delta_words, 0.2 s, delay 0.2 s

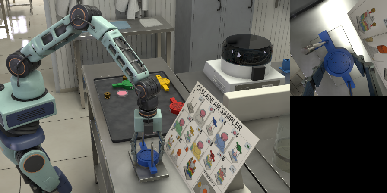R -2 862 1162, -1 100 1, 100 1 5, 80. Base. Camera 910, -1 47 88, 100 1 0

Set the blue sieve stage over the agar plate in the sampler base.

R tipaway 0 open 18 B500500500
